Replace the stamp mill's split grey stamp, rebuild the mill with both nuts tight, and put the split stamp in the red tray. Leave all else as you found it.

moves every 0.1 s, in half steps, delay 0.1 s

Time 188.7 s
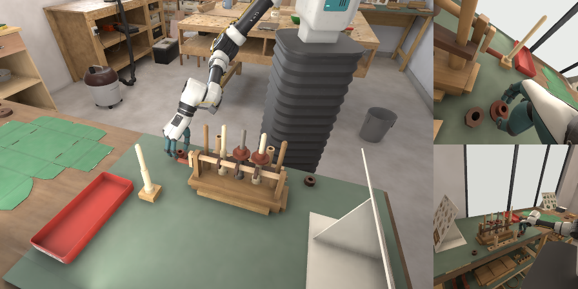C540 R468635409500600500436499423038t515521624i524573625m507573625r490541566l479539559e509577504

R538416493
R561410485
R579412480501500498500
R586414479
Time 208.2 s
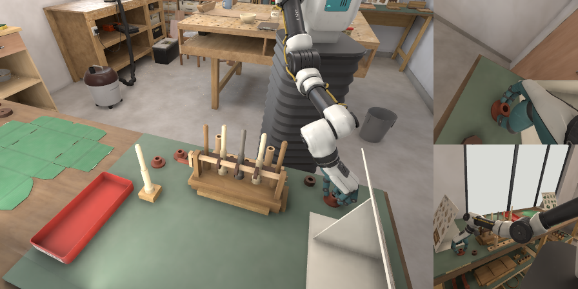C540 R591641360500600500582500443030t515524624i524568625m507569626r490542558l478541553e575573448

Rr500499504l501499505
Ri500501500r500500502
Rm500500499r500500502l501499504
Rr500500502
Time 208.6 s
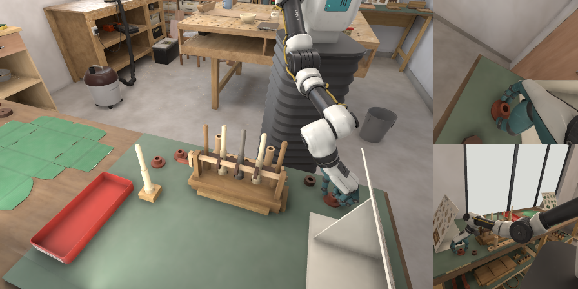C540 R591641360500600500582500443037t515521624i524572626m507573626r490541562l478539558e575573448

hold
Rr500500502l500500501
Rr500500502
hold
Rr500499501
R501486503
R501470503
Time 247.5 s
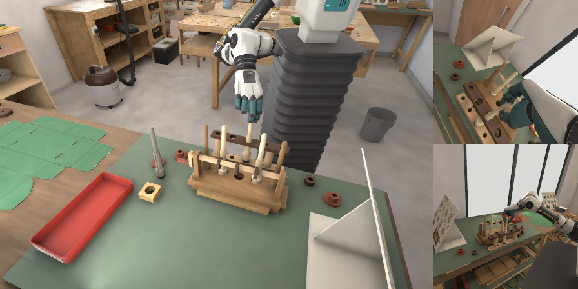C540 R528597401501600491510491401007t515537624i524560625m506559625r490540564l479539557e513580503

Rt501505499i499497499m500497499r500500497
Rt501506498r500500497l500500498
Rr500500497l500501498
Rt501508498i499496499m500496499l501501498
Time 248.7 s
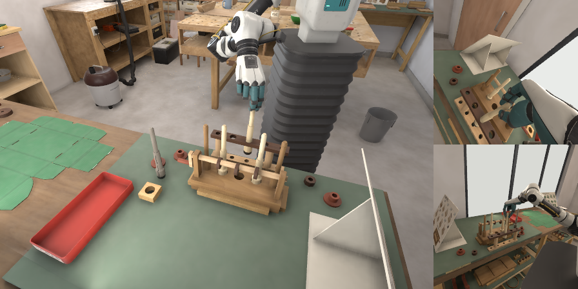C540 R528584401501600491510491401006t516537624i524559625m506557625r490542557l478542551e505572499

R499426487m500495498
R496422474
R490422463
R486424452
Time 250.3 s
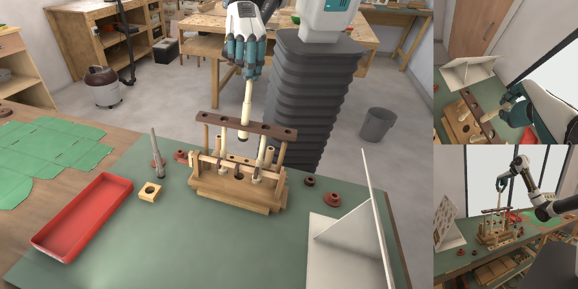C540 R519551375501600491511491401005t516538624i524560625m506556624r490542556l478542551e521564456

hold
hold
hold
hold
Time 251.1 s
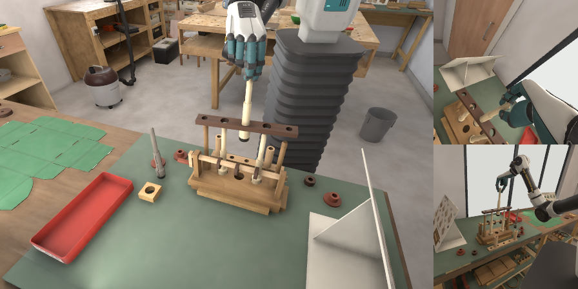C540 R519551375501600491511491401006t515537624i524559625m506557625r490542556l478542551e521564456

Rt501511497m500496499
Ri498494498m500496498
hold
R504498502
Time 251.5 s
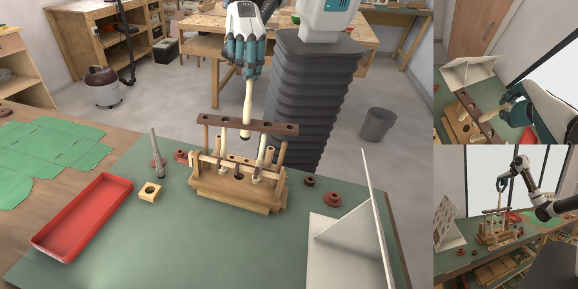C540 R519551375501600491511491401005t515538624i524559625m506557625r490543556l478542551e521564456

R500506500500502500500
R496516498t501509497
R495522498i499494499m500497499
R496522500t501508497
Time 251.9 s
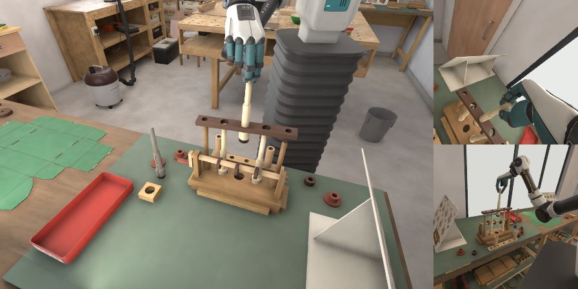C540 R518554375501600491510491401006t515537624i524559625m506557625r490543556l478542551e520565458

R499520502
R503518503t501507498i499495498
R503514503t500506498i499495498m500498499
Rt500506498r500499501l500499501
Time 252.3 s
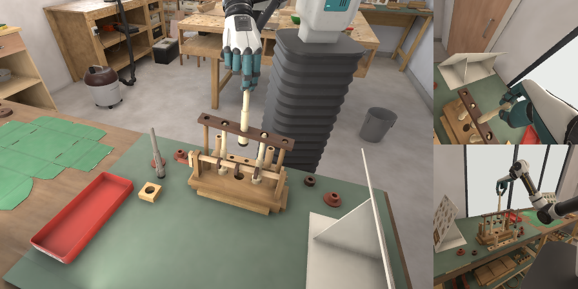C540 R518559375501600491510491401006t515537624i524559626m506557625r490543556l478542551e520567460

hold
Rt501508497m500497498
Rt501510497i499494498m500496498r500501499
Rt501511497l501501499
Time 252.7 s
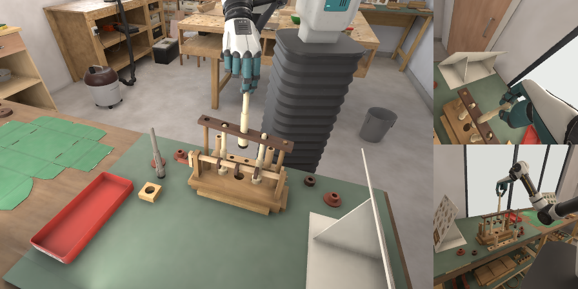C540 R518559375501600491510491401006t515537624i524559626m506557625r490542557l478541552e520567460

Ri498493498
Rl500501499
Rt501510497
R504504502t501508497i499494498m500497499
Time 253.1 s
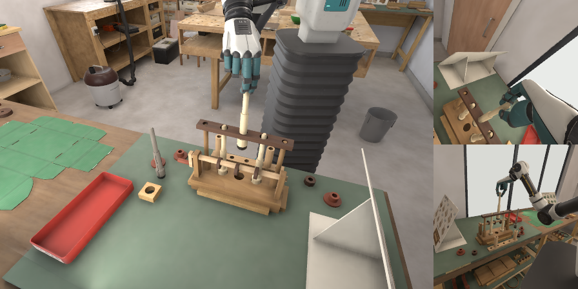C540 R518559375501600491510491401006t515538624i524559626m506557625r490543556l478542551e520567460

R505518502t501507498i499495498
R505536502t501506498m500498499
R505550504r499499501l501499501
R503558503
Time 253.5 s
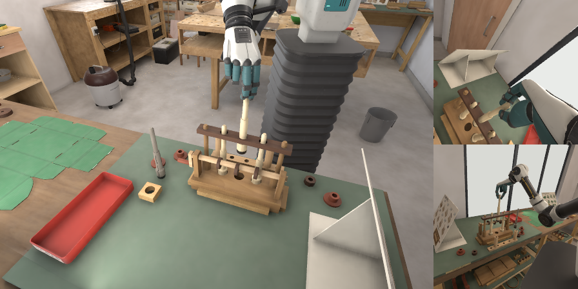C540 R518566375501600491510491401006t515537624i524559626m506557625r490543556l478542551e520570464

R504560502t501508497m500497499
R502560501t501509497i499494498r500501500
R504560502t501510497i499493498m500496499r500501499
R503556503m500496498l500501499
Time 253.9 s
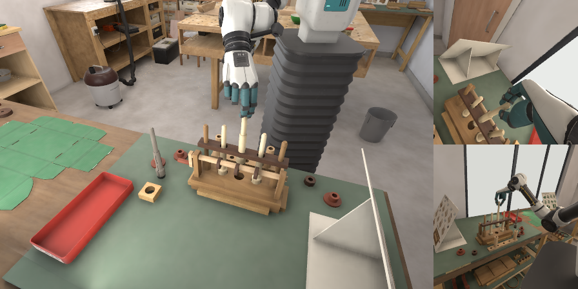C540 R518578375501600491510491401006t515537624i524559626m506557625r490543557l478541552e522575469

R503550503t501511497
R501540503t501510497
R502532501t501509497i498494498m500497499
R504528502t501507498i498495498m500498499
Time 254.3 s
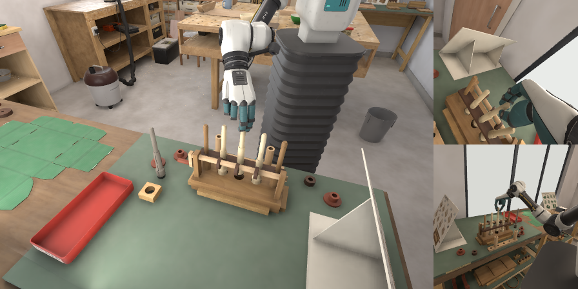C540 R518588375501600491510491401005t515537624i524559626m506556625r490543556l478542551e523579473

R504524502t501506498
R503522503i499495498r500500501l501499501
R501522503
R501518503502500501500t500503499i500498499m500499500
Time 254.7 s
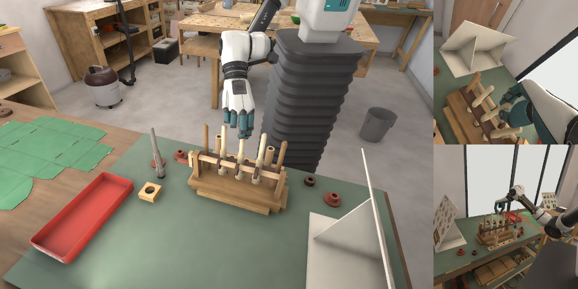C540 R518594375501600491510491401006t515537624i524559625m506557625r490543557l478541552e525580475

Rt500501500i499500500m500500501r500500499l500501499
Rt500498500i500502500m500502500
Rt500496500i500504500m500505500
Rt500489500i500510500m500512500r500499502l500499501
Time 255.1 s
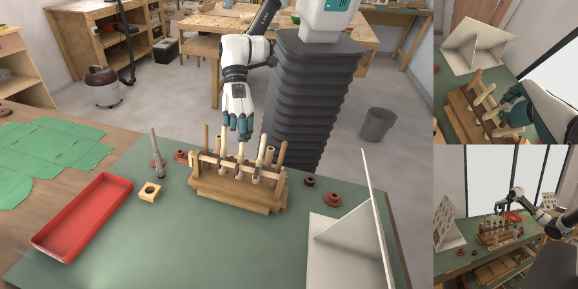C540 R518595375501600492510492401010t515535624i524562625m506558625r490543556l478542551e525581475

Rt500488500i500511500m500512500r500499504l501498505
Rt500492500i500506500m500508500l500498503
R504496502i500501500r500499506l501498506
hold
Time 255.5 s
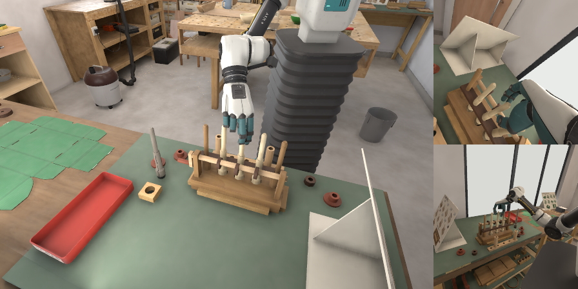C540 R518595375501600492510492401031t515525624i524571625m506570625r490542561l478540555e525581475

Ri500499500r500499504
Rr500499503l500500502
Rr500500502
Rr500500501
Rr500500501
hold
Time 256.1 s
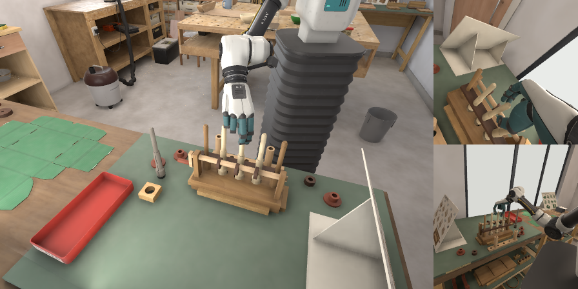C540 R518595375501600492510492401031t515524624i524570626m506570625r490540566l478539559e525581475

R502494501
R502478501
R501460503
R497438503500504500500
R488430508500512500500t500496500i500503500m500503500
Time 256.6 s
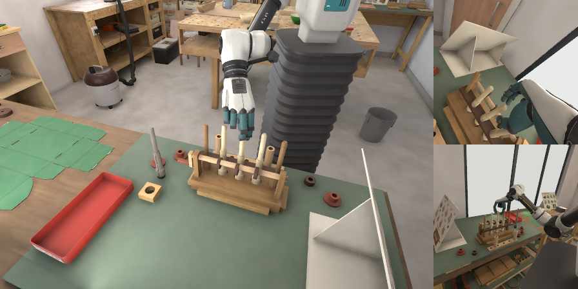C540 R517587375501600492508492401031t515524624i524570626m506570625r490540566l478539559e524579473

R463446514503532499500
R439476526505552498500t500497500
R424498530507564499500
R420508533507566499500
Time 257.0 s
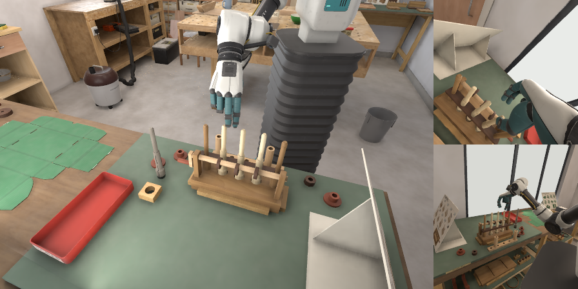C540 R507582379500600495478495403037t515521624i524573626m507573625r490540566l478539559e519576474

R419522536507564499500
R416536542507558499500
R423554547505546498500
R430566550503532499500
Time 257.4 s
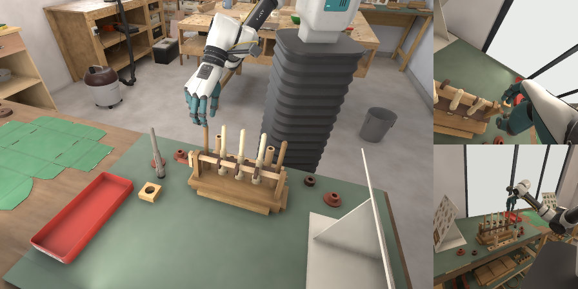C540 R490590387500600499442499418037t515521624i524573626m507573625r490540566l478539559e514575480

R441578555502516501500
R451582553
R455586552
R455588552
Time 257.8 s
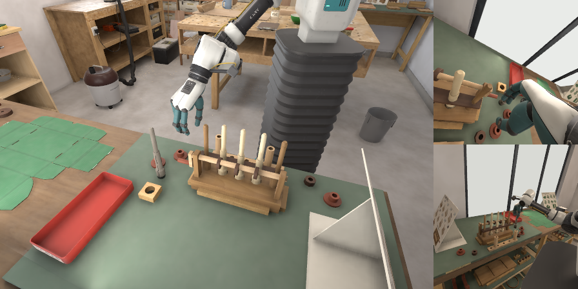C540 R479606397500600500437500422037t515521624i524573626m507573625r490540566l478539559e506573495

R455588552
R457586549
R465580541500502500500
R473570532
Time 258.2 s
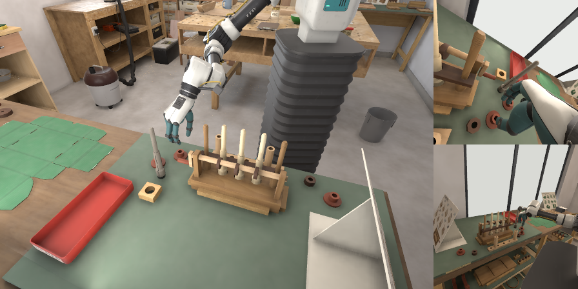C540 R470626408500600500436500423037t515521624i524573626m507573625r490540566l478539559e503571505

R485554520
R493538510
R501520503
hold
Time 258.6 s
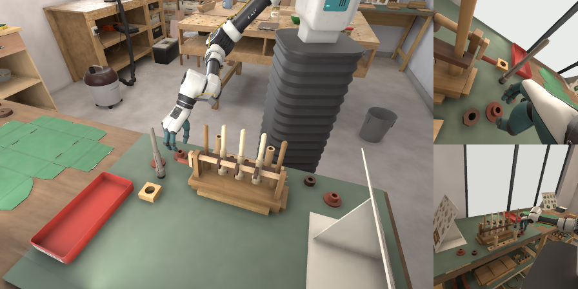C540 R468633410500600500436500423037t515521624i524573626m507573625r490540566l478539559e506574506

hold
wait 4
R501498498
R502498496
hold
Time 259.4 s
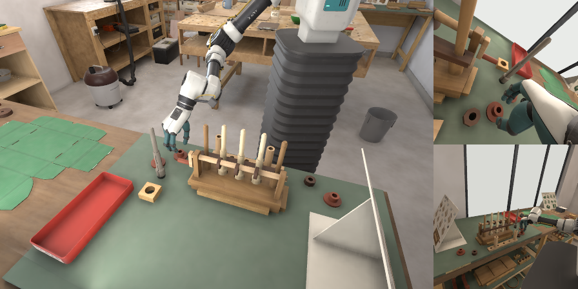C540 R468634409500600500436500423037t515521624i524573626m507573625r490540566l478539559e507575505

hold
hold
R502512501
R503528499
R503536497
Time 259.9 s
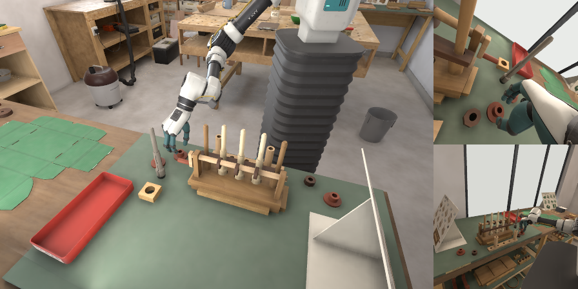C540 R468637409500600500436500423037t515521624i524573626m507573625r490540566l478539559e508576504

R502530496t500506500i500494500m500495500
R500518500
Ri500494500m500495500
Rt500505500i500496500m500495500
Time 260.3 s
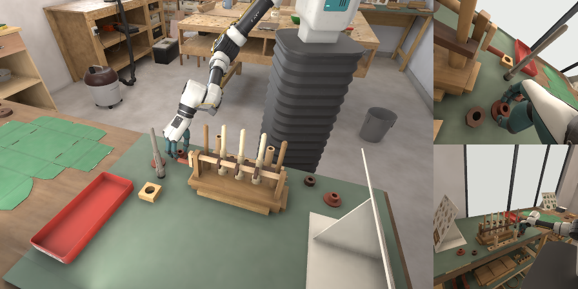C540 R468641409500600500436500423026t515526624i524567626m506568625r490540566l478539559e511579503

Rt500503499i500498499m500498499r500500499
Rt500502500i500498500m500497500r500500499
Rt500504499i500498499m500498499
Rt500508498i499495499m500496499r500500497l501501498
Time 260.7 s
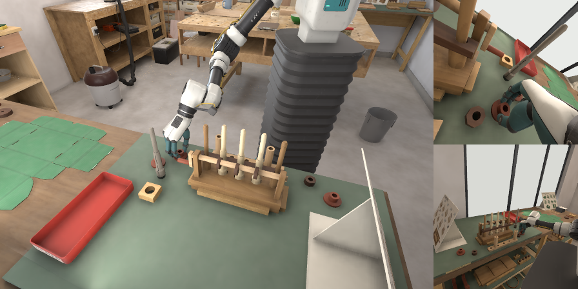C540 R468641409500600500436500423023t515528624i524565625m507566625r490540565l478539559e511579503

Rt501512497i499494499m500495498
Ri499495499r500500497l501501497
Rt501512497i499494499m499494498r500500497
Rm499493498l500500498
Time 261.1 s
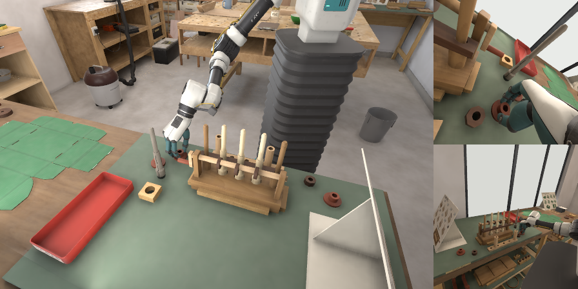C540 R468641409500600500436500423020t515530624i523564625m507565625r490540562l479540556e511579503

Rr500500497l500500498
Rt500510497m500495498l500500498
R504488502t500508498i500496499m500496499r500501497l500501498
R504468502t500506499m500497499l500501498
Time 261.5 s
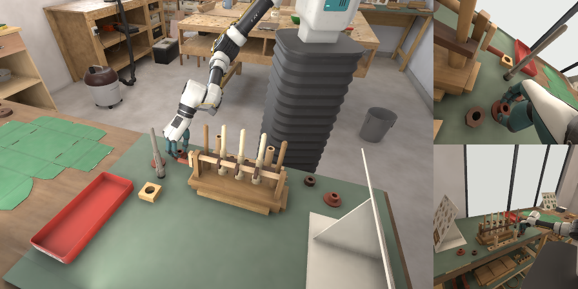C540 R468640409500600500436500423020t515529624i523563626m506565625r490540559l479540554e511578503

R505444498i500497499l500501498
R509422495t500505499m500497499r500501499
R518408488t500504499i500499499m500498499r500501500l501500500
R529396478t500503499r500501501l501499502
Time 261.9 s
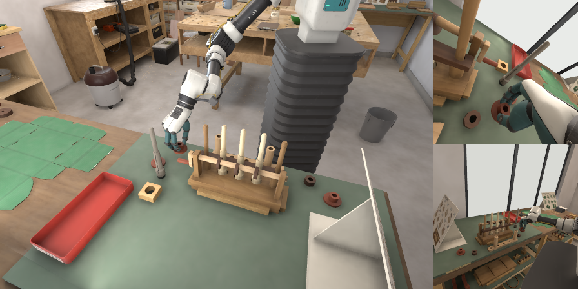C540 R469627408500600500436500423021t515529624i524563625m506565625r490542557l478541552e504572506

R541394472i500499500m500499500r500500503
R545390467t500505499i499498500m500497499l500499502
R547390466t500509498i499496499m500495499r499500500
R548392464500498500500t500510498i499495499m500495498r499501498l500501498
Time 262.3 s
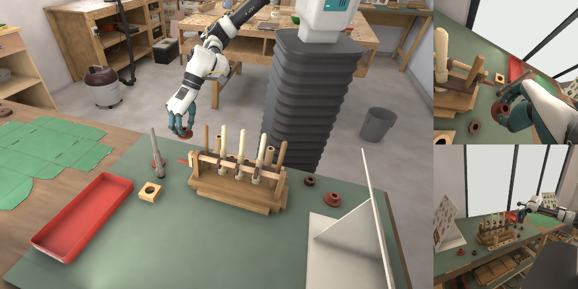C540 R477606402500600500436500423021t515529624i524563625m506565625r490542560l479540555e500567502

R551394463500492500500t500509498
R554400460500484500500t500508498i500496499r500501497
R555414459502472501500t500506499i500497499m500497499
R558432458502458501500t500504499i500498499r501500500
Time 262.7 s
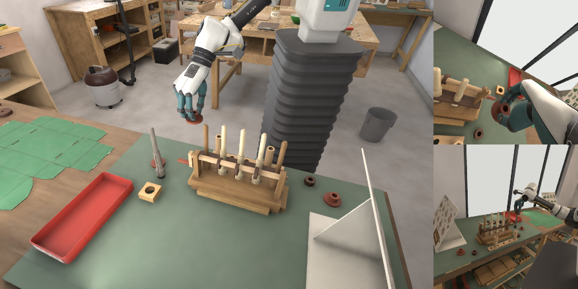C540 R489585393500600500448500415020t515529624i524563625m506565625r490543557l478541552e503568490

R557452459500446500500t500503499m500498499r500499502l500499501
R555468459500438500500i499499500r500499503l500499502
R553478460500434500500t500503499r500499503l500499503
R551482463500436500500t501507498i499498499m500497499
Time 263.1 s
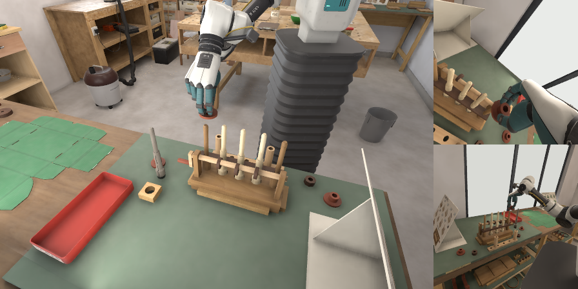C540 R498580386499600501482500402021t515528624i524563625m506565625r490541560l478540554e507568480

R544486469498444499500t501509498i500496499m500496499r500500499l501500500
R537490475498454499500t501510498m500495499r500501498l501501498
R527500483498468499500t501512497i499494498m500494498r500501497
R517512492500482500500i499494498l500501498
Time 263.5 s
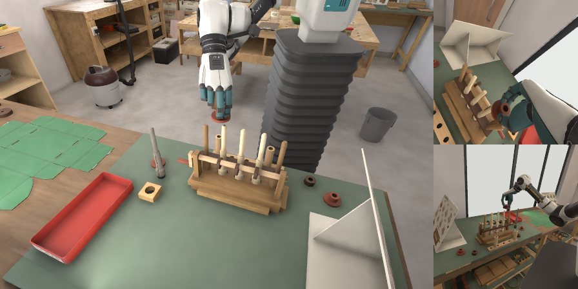C540 R505579380500600500515500401020t515530624i524563625m506565625r490542559l479541553e510568473

R508516497500492500500t500509498i499495499m500495498r499501498l500501498
R504510500t500508498i499496499r499501498
Rt500507498i499497499
Rt500506499m500497499
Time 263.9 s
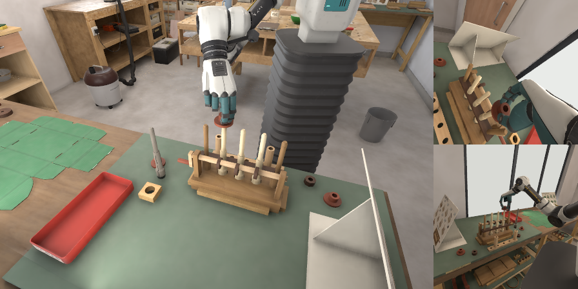C540 R506582379500600500519500402020t515529624i524563625m506565625r490543556l478542551e511569473

Rt500505499i500498499r500499501l500499501
Rr500499502
hold
R501496503t501507499l501500501
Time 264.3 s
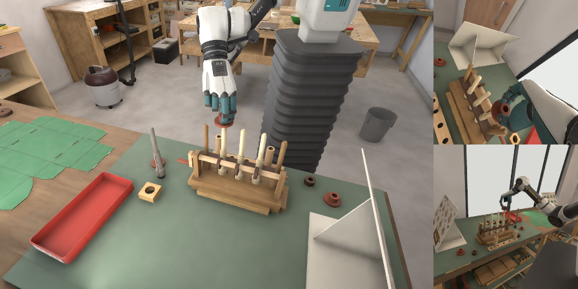C540 R506582379500600500518500402021t515529624i524563625m506565625r490542558l478541552e511569473

hold
Ri499497500
hold
Rt500504499i499498500
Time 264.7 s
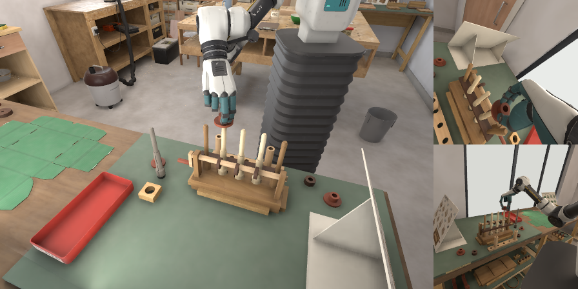C540 R506582380500600500518500402020t515529625i524563626m506565625r490542558l479541553e511569473

Rt500503499m500498499r500500501l500499501
Rt500502499i500499499r500499502l500499502
R503496503r500499503l500499503
Rm500499500r500499503
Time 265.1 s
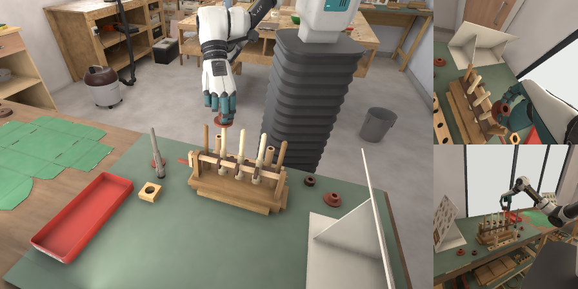C540 R506582380500600500518500402021t515528624i524563625m506565625r490541561l478540555e511569474

Rt500506499i500498500m500498500
Rt500510498i499496500m500496499r500500499l501500499
Rt500512497i499495499m500494498r500500497l501501498
Rt500509498
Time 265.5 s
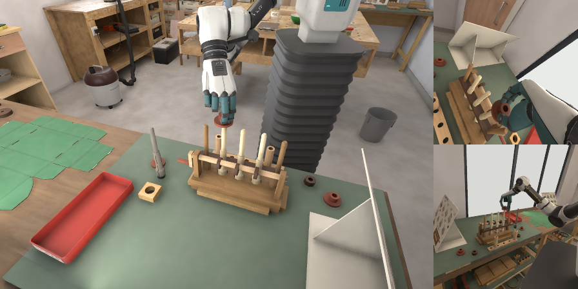C540 R506582380500600500518500402020t515530624i524563626m506565626r490541561l479540555e511569474

R504502500t500506499i500496499m500496499r500501497l500501498
R507506499t500504499i500498499
R507512499t500504499m500497499r500501500
R504514500499500502500t500503499i500499500m500498499r500500502l501499501
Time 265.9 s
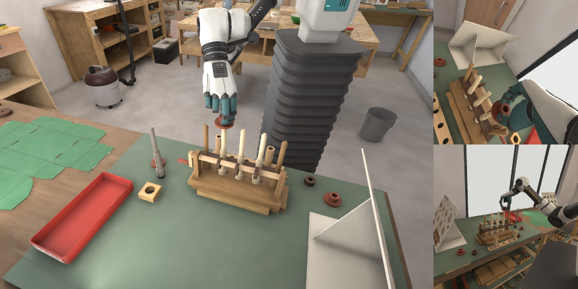C540 R506583379500600500518500402021t515528624i524563625m506565626r490542558l478541553e512570473

R503514499r500499503l501499502
R504512502t501502499r500499503l501499503
R504506502t501502500i499499500r500499503
Rl500500502
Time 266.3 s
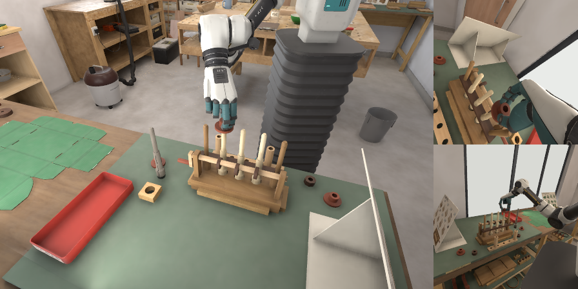C540 R507586379499600500518500402021t515528624i524563626m506565625r490541562l479540556e513571474

Rt500505499
R502496501t500505499
Rt500504499
Rt500502500
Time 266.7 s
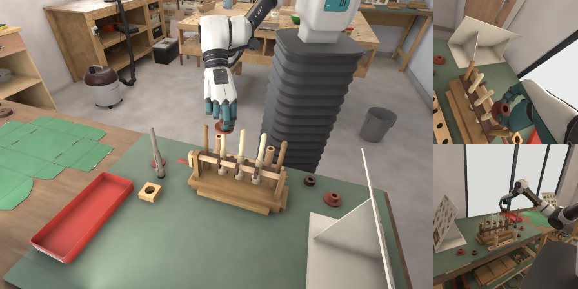C540 R507586379499600500518500402021t515528624i523563626m506565625r490540563l479540557e513571474

hold
hold
R501514503m500499500r500500501l500500501
R501536503
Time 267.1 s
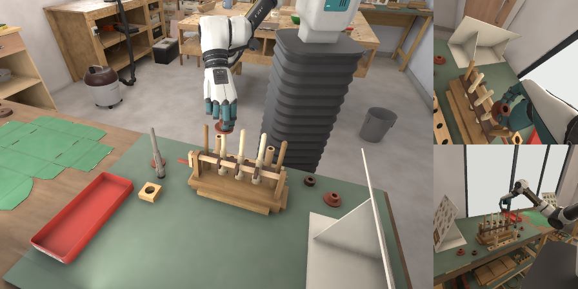C540 R507587379499600500518500402022t515528625i523563626m506565625r490540563l479540557e513571474

R503556503
R504562502t500502499r500500501
R504560502
R502558501l501499501
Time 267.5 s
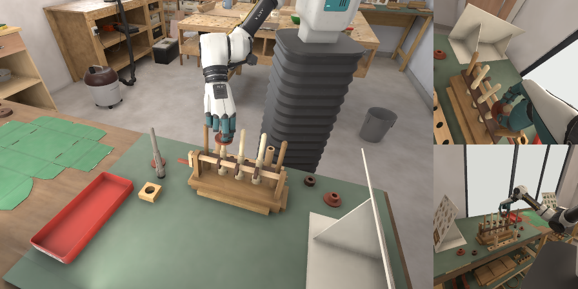C540 R507600379499600500518500402022t515528625i523563626m506565626r490540564l478540558e516575477

R502542501
R504530502t500501500
Ri500499500m500499500l500501499
R501502503t500499500i500501500m500501500
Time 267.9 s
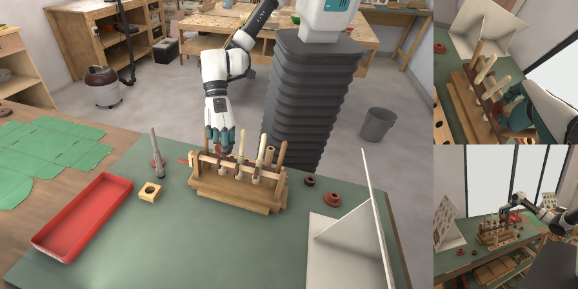C540 R507607379499600500519500402022t515527625i523563626m506565626r490540565l479539558e518578478

Rt500497500i500504500m500504500
Rt500495500i500506500m500506500
Rt500493500i500510500m500507500l500500501
Rt500496500i500507500r500500501
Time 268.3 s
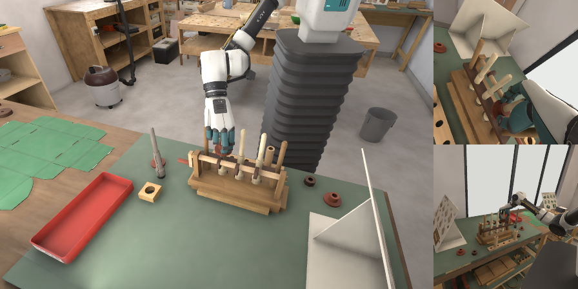C540 R506607379499600500518500402033t515523625i523569626m506571626r490540565l479540558e518578478

hold
Rl500499501
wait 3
R504476502
R504456502
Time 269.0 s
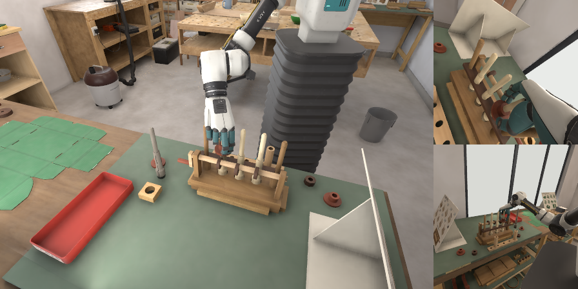C540 R506607379499600500518500402038t515521625i523573626m507573626r490540566l478539559e518577478

R502432501
R502420501
R501408503500502500500
R497410507500506500500
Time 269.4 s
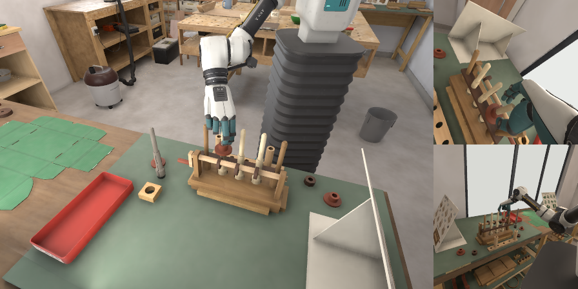C540 R507593379499600499518500402038t515521625i523573626m507573626r490540566l478539559e514573476

R477434527500526500500
R454462550501548498500
R441486566501564498500
R437500570500570500500
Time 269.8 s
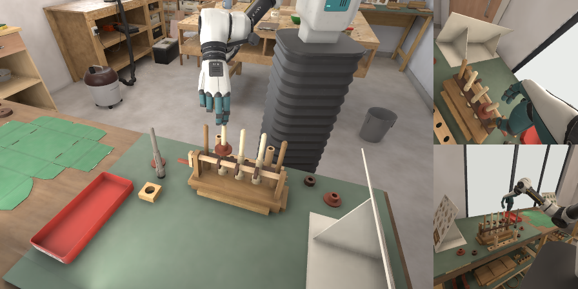C540 R500582385499600500496500400038t515521625i523573626m507573626r490540566l478539559e503567485

R432514571500572500500
R427522566501568498500
R420540553501558498500
R419558536500544500500
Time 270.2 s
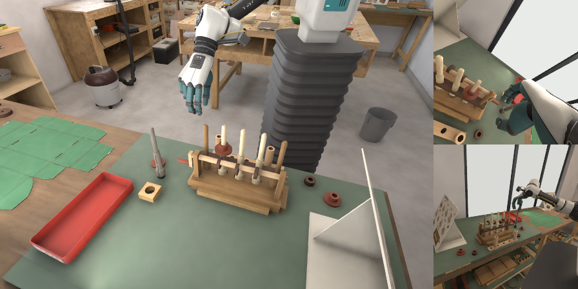C540 R485586399500600500450500413038t515521625i523573626m506573626r490540566l478539559e491553501

R420576518500526500500
R422586503500512500500
R426592494
R427592492499502502500
